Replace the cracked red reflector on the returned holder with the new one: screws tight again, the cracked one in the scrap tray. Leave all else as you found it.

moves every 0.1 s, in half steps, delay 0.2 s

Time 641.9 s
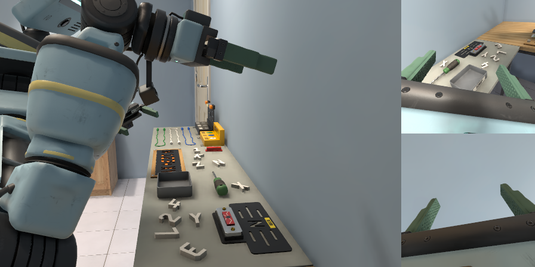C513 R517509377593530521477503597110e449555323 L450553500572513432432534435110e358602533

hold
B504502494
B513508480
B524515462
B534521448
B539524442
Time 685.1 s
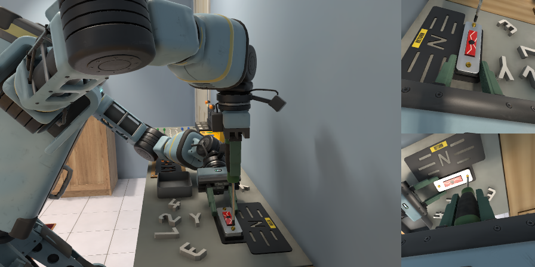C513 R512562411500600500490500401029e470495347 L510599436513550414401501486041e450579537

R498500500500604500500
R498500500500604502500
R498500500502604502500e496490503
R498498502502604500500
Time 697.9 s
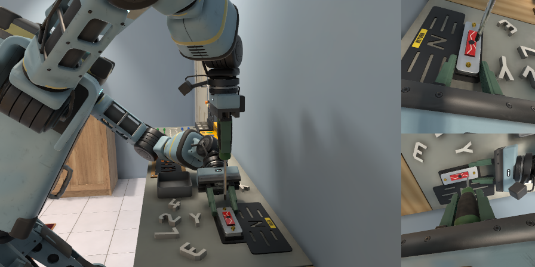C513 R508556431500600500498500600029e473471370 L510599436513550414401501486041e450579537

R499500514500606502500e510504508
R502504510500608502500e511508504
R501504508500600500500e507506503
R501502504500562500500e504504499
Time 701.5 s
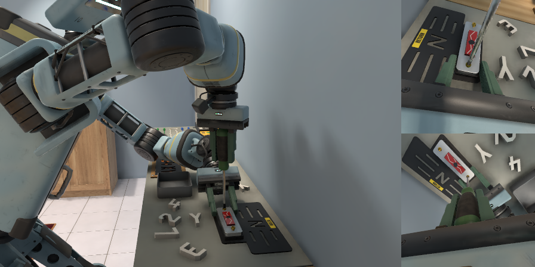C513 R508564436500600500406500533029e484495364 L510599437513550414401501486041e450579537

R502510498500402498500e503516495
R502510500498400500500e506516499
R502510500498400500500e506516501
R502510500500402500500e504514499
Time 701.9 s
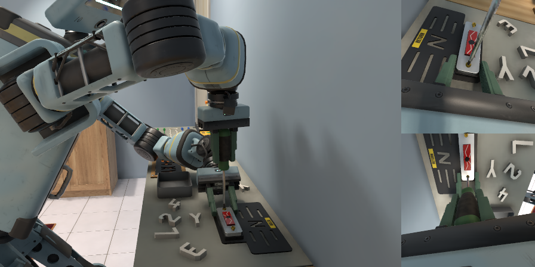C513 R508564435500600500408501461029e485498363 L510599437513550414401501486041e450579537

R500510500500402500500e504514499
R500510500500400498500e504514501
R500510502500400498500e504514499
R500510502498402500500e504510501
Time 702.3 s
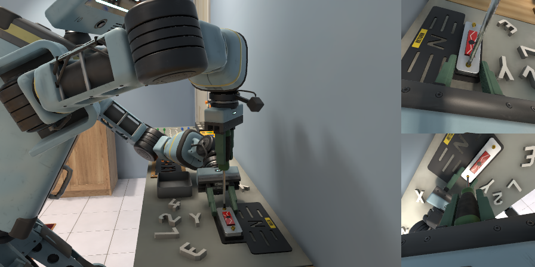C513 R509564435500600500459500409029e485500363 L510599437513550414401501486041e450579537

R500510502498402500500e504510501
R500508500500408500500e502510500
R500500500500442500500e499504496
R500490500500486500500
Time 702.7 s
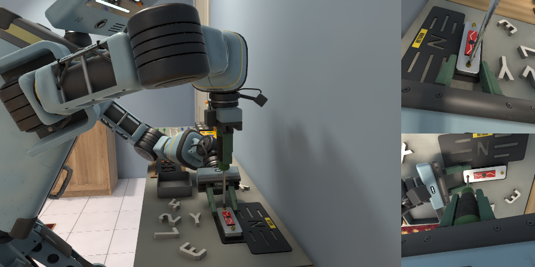C513 R509564436501600500531499405029e486502363 L510599437513550414401501486041e450579537

R500488500500540502500
R500494498500582502500e498492500
R500500498500600502500
R498500498500604502500
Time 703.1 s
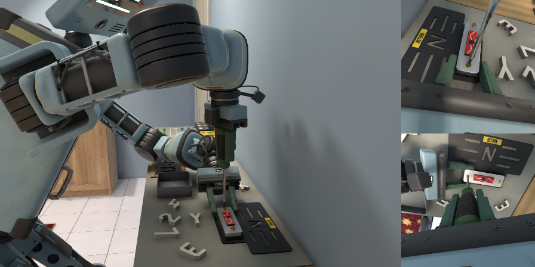C513 R509563436500600500542500409029e486501363 L510599436513550414401501486041e450579537

R498498498500604500500e496488499
R498500500502604500500
R498500500502604502500e496490499
R498500498500604502500
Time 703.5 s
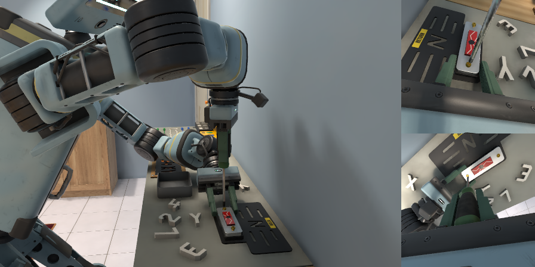C513 R509563435500600499466499406029e485499363 L510599436513550414401501486041e450579537

R500500500500604502500e498492502
R498498502502604500500
R498500500500604502500
R498500500500604502500e496486503
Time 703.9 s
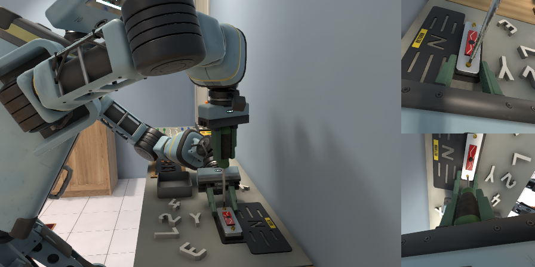C513 R508563435500600500409500458029e484496363 L510599436513550414401501486041e450579537

R498500500500606500500
R498500502500606500500e496486503
R498498502502604502500
R500500502502604502500
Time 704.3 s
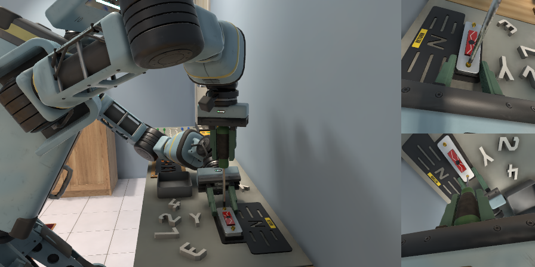C513 R508563435500600500407500536029e484493364 L510599436513550414401501486041e450579537

R500500502500604502500e497486507
R500500502500604502500
R500498502500604500500
R500498502500604500500e497486509
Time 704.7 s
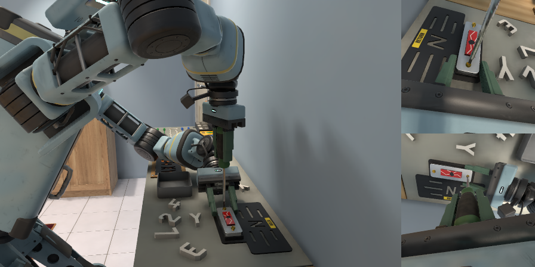C513 R508563436500600500461500592029e483490365 L510599436513550414401501486041e450579537

R502500502500604502500
R502500500502604502500
R502498502502604500500
R500500502500596502500e496482511
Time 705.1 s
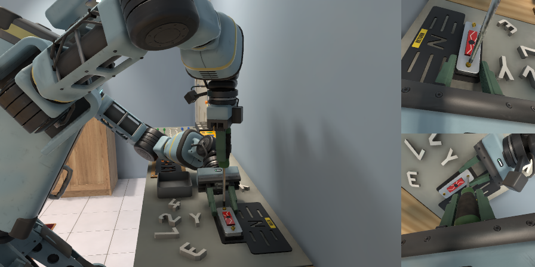C513 R508563436500600500538500592029e482486367 L510599437513550414401501486041e450579537

R500510500500560502500
R500520500500522500500e508514499
R500514500e508516497
hold
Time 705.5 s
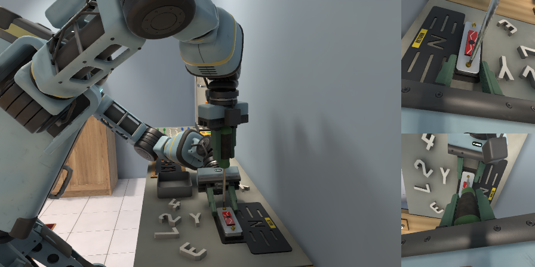C513 R508564436500600500586500550029e481483369 L510599437513550414401501486041e450579537

hold
R500510498500456500500
R500510498500410500500
R500510498498396500500e508524488
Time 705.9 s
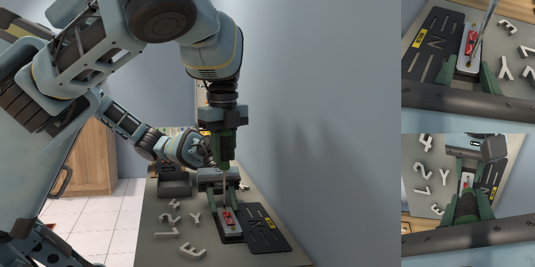C513 R508564436501600500587500549029e482484369 L510599437513550414401501486041e450579537

R500510498498394500500e510530488
R499510496500394500500
R499510496500394498500
R499510496500394498500
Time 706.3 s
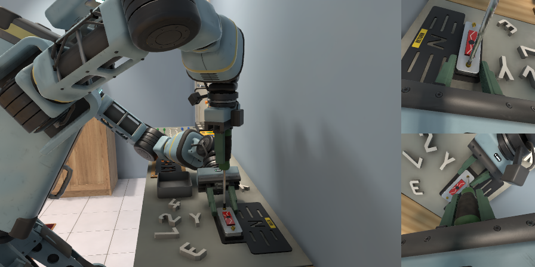C513 R508564436500600499534501594029e483488367 L510599437513550414401501486041e450579537

R500510498500394498500e506526491
R502510498500394498500
R501510496500394500500
R502510498500394500500e505520493
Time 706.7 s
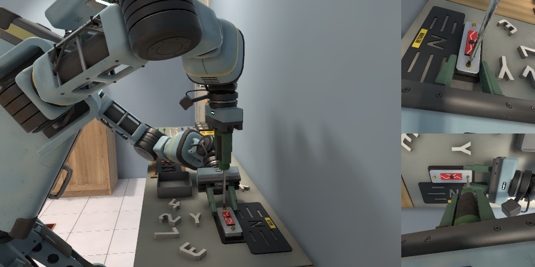C513 R508564436500600500457500590029e484492365 L510599437513550414401501486041e450579537

R502510498500394498500e505522493
R502510498500394498500e505522495
R502510498500394500500
R502510498500394500500
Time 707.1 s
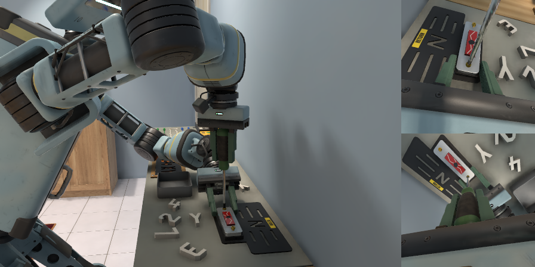C513 R508564435500600500406500533029e484495364 L510599437513550414401501486041e450579537

R502510498500394500500e503516495
R502510500500392500500e506520497
R502510500500392500500e506520499
R502510500500394498500e504516499
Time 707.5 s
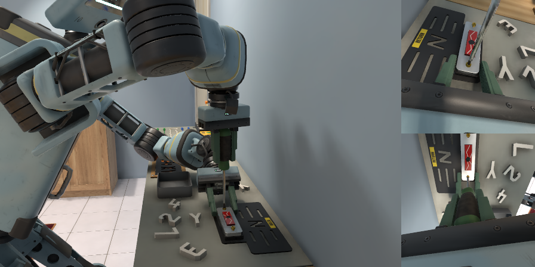C513 R509564435500600500410500456029e485497363 L510599437513550414401501486041e450579537

R500510500500394498500e504516499
R500510502498394500500e506516499
R502510502498394500500e506516501
R500510500500394500500
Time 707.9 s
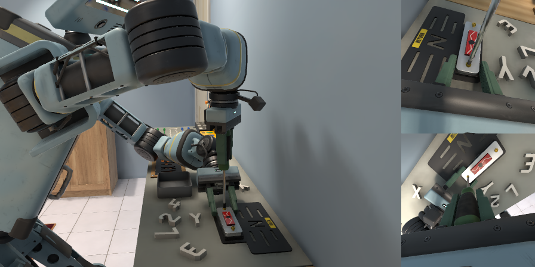C513 R509564435501600500469500405029e485500363 L510599437513550414401501486041e450579537

R500508500500402500500
R500500500500438500500
R500490500500484500500
R500488498500538500500e498496498
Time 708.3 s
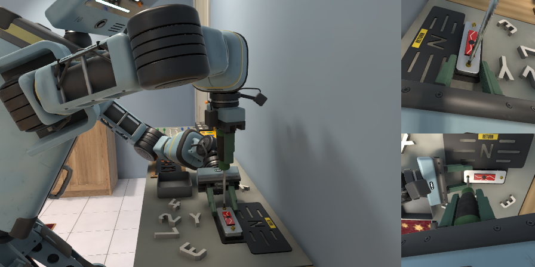C513 R509564436500600500543500410029e486502363 L510599437513550414401501486041e450579537

R500494498500582500500e498494500
R500500498500600502500
R498500498500604502500
R498498498500604502500e498494498
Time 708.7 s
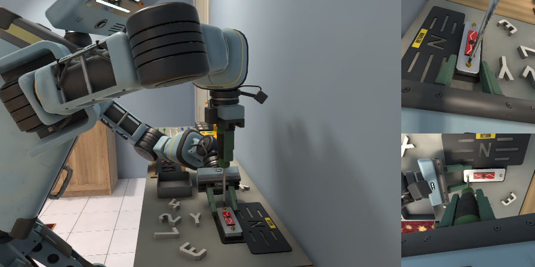C513 R509563436500600500522500402029e486501363 L510599436513550414401501486041e450579537

R498500498502604502500
R500500498502604500500
R498500500500604500500
R498500500500604502500e499492504
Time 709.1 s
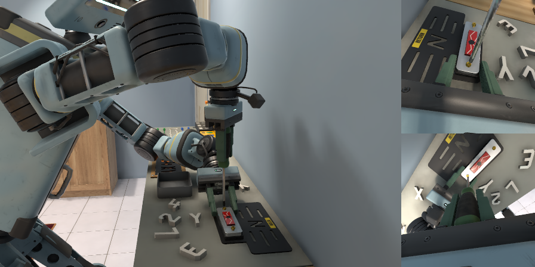C513 R509563435500600500446500416029e485499362 L510599436513550414401501486041e450579537

R498500500502604502500
R498500500502604502500
R498498500500604502500e497486505
R498498502500604502500
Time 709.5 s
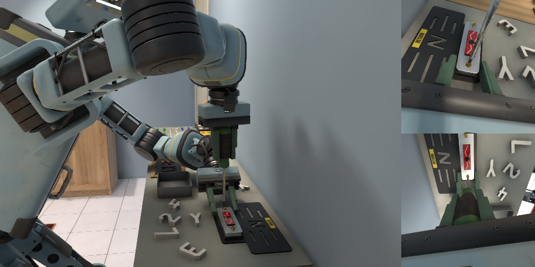C513 R508563435500600500402500480029e484496363 L510599436513550414401501486041e450579537

R500500502500604500500
R498500502500604500500e497484507
R498500502500604502500
R500500502502606502500e497488505
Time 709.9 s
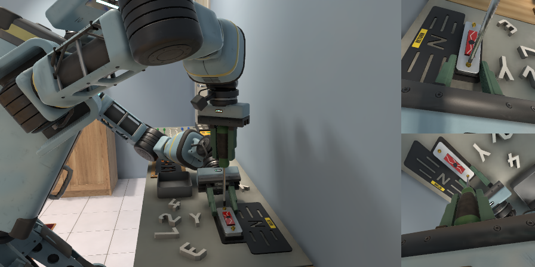C513 R508563435500600500417500556029e483492364 L510599436513550414401501486041e450579537

R500500502502606502500
R500498502500604502500
R500498502500604502500e498484513
R502500502500604500500
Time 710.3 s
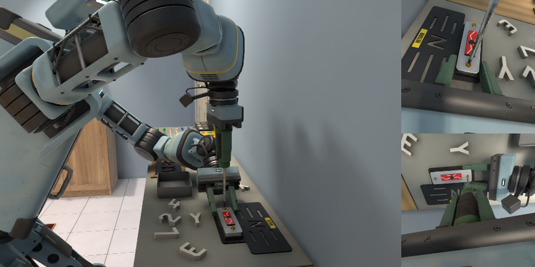C513 R508563436500600500483500598029e482489366 L510599436513550414401501486041e450579537

R502500500500604502500
R500500502500604502500e494480511
R502502502500596500500
R502510500500560500500e501498504
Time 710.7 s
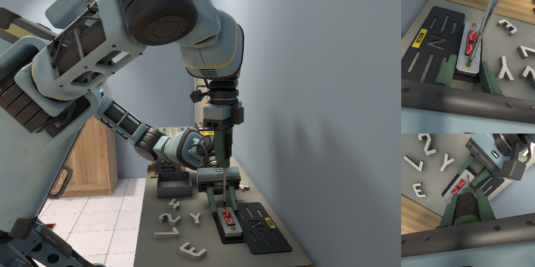C513 R508563436500600500558500581029e481484368 L510599437513550414401501486041e450579537

R500516500e508514497
R500512500
R500510500500500500500
hold
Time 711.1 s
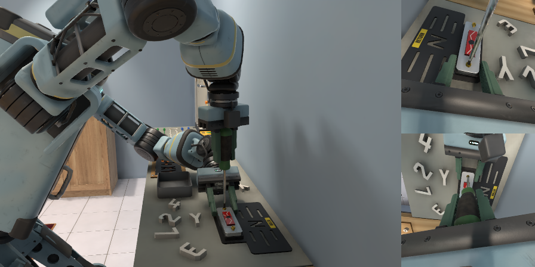C513 R509564436500600499589500546029e482484369 L510599437513550414401501486041e450579537

hold
R500510498502456500500
R500510498500410500500e508524486
R500510498500394500500e510530486
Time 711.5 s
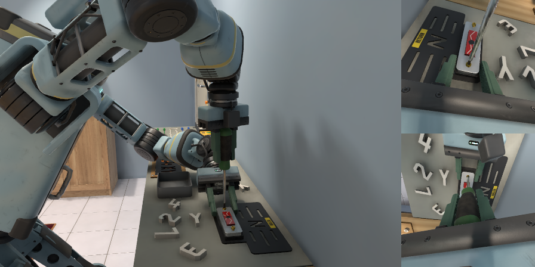C513 R508564436500600499589500546029e482484369 L510599437513550414401501486041e450579537

R500510498500394500500e506524489
R498510498500394500500e506524489
R497510496500394498500
R499510496500394500500
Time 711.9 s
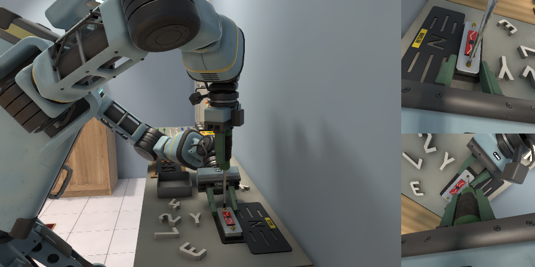C513 R508564436500600500536500593029e483488367 L510599437513550414401501486041e450579537

R501510496500394500500e504522491
R501510496500394500500e507526493
R501510496500394498500e505520493
R502510498500392498500e505518495
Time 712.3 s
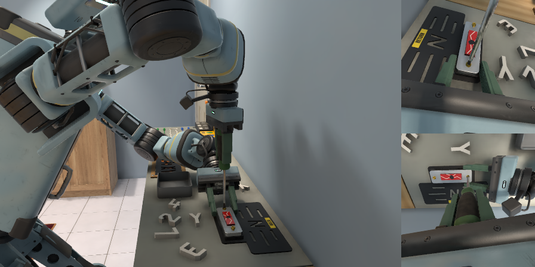C513 R508564436500600500459500591029e483491365 L510599437513550414401501486041e450579537

R502510498498392498500e505518495
R502510498498394498500e505520495
R502510498500394498500
R504510497500394498500
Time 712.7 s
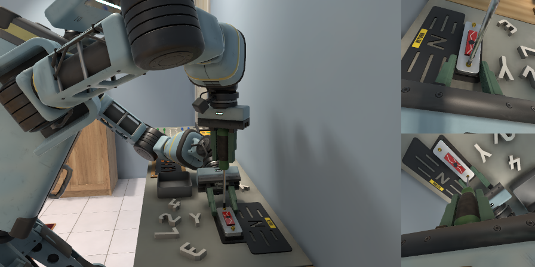C513 R508564436500600500406500534029e484495364 L510599437513550414401501486041e450579537

R504510497500394498500e504516497
R504510499498394498500e506520497
R504510499498392498500e506518499
R502510500500392498500e504514497
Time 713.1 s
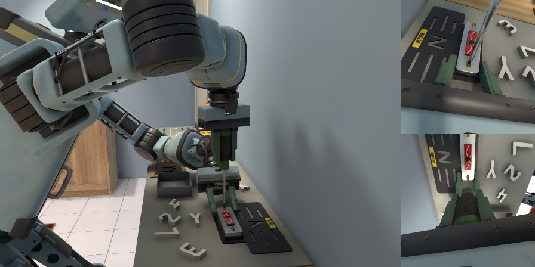C513 R509564435500600500409500458029e485497363 L510599437513550414401501486041e450579537

R502510500500394498500e504514497
R502510500500394498500e504514501
R502510502500394498500e504514501
R502510502500394498500e504514499
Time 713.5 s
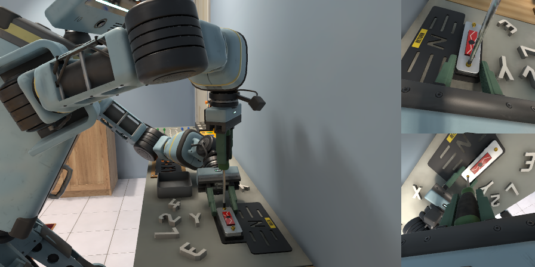C513 R509564436500600500467500406029e486500363 L510599437513550414401501486041e450579537

R500508502500400498500e504514499
R500500500500436500500
R500490500500484500500
R500488498500540500500
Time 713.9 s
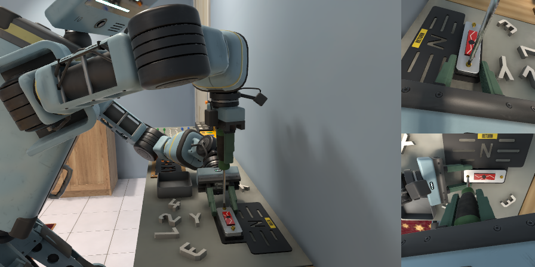C513 R509564436500600500542500409029e486502363 L510599437513550414401501486041e450579537

R500494498500582500500
R500500498502600502500e496492499
R500500498502604502500
R500498498500604502500e498492502
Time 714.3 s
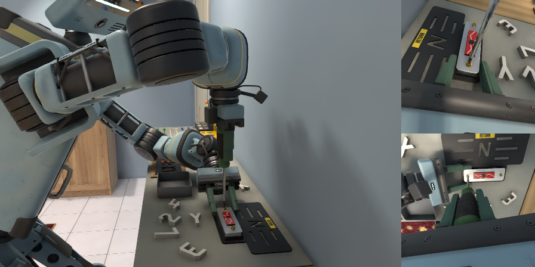C513 R509563436500600500521500402029e486500363 L510599436513550414401501486041e450579537

R500498500500604502500
R498500500500604502500
R498500500500604500500e496488501
R498500500500604500500
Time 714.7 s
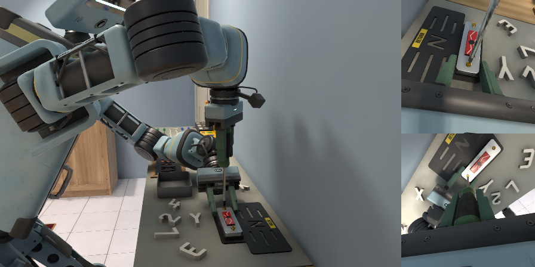C513 R509563435500600500445500417029e485498363 L510599436513550414401501486041e450579537

R498500500502604502500e496490501
R498498500502604502500
R498500498500604500500e496488503
R498500500500604500500
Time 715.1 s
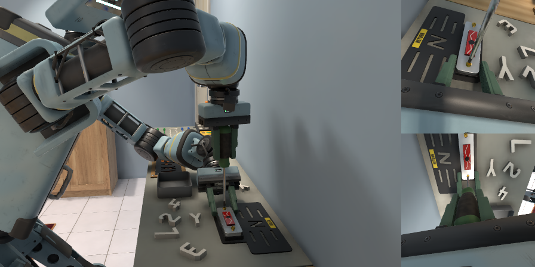C513 R509563435500600500402500481029e484495363 L510599436513550414401501486041e450579537

R500500502500604502500e496486503
R500500502502604502500
R498500502500604502500e497486505
R498498502500604502500
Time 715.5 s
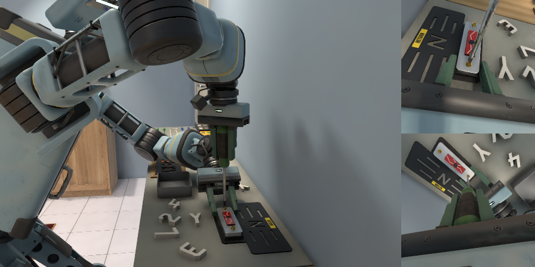C513 R508563435500600500418500557029e483492364 L510599436513550414401501486041e450579537

R500500502500606500500
R500498502500606500500e495482507
R500500502500604502500
R502500502502604502500
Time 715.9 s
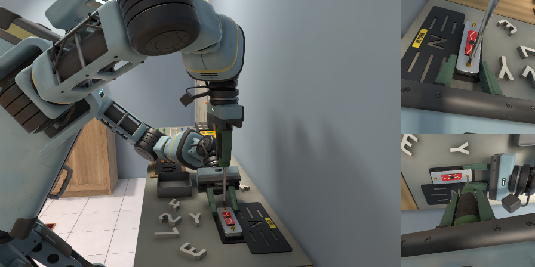C513 R508563436500600500484500599029e482488366 L510599436513550414401501486041e450579537

R502498502502604500500e496484511
R500498502500604502500
R500502500500596502500
R502510502500560500500e501496506
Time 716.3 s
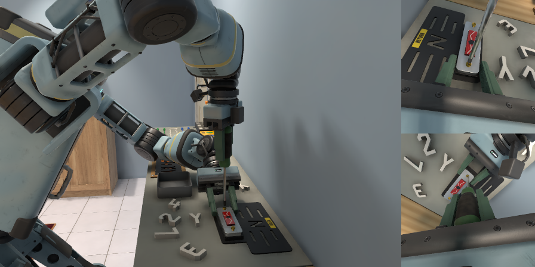C513 R508563436500600500559500581029e481484368 L510599436513550414401501486041e450579537

R500518500500520500500e508514499
R500514500e507516495
Re504508497
hold
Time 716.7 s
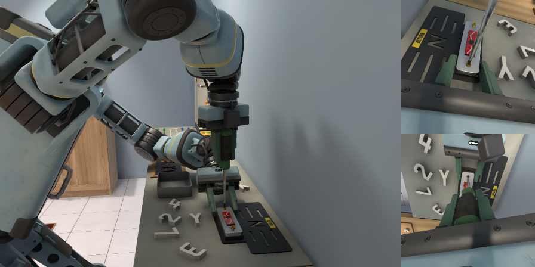C513 R509564436500600500589500546029e481483369 L510599437513550414401501486041e450579537

hold
R500508498500456500500
R500508498500412500500
R499508496500396500500e508528486
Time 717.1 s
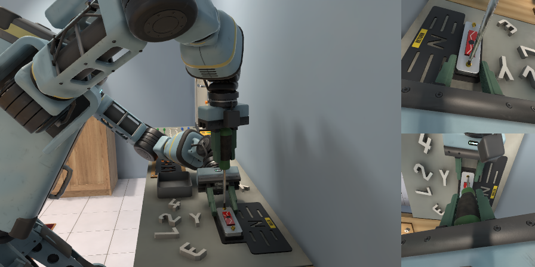C513 R508564436500600499587500549029e482484369 L510599437513550414401501486041e450579537

R499508496500394500500e508528486
R497508496500392498500e506524489
R498508498500394498500e506524491
R499508496498394498500
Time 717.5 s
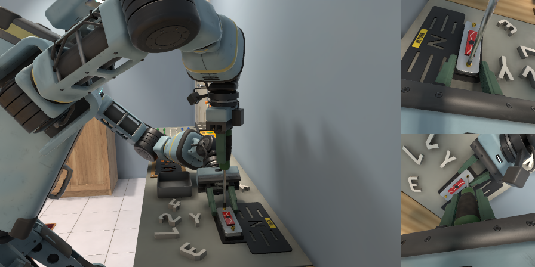C513 R508564436500600500528500596029e483488367 L510599437513550414401501486041e450579537

R501508496498392500500
R501508496500394500500
R501508496500394498500e504522491
R502508498500392498500e507526493
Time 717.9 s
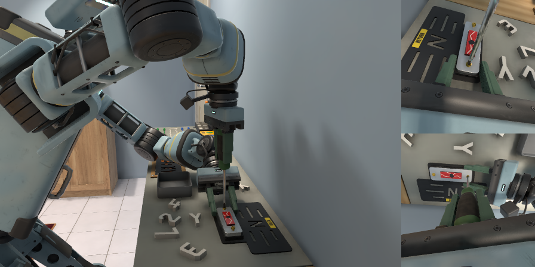C513 R508564436500600500451500587029e483491365 L510599437513550414401501486041e450579537

R502508498498394498500e505520495
R504508497500394498500e503516495
R504508497500394498500e503516493
R504508497500394498500e503516493
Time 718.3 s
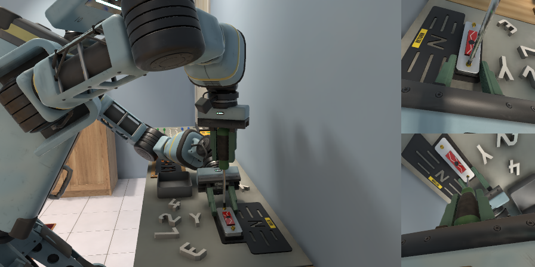C513 R508564436500600500403500526029e484495364 L510599437513550414401501486041e450579537

R504508499500392498500e504514497
R504508499500392498500e504514499
R502508500500394498500e504514499
R502508500500394498500e506520499
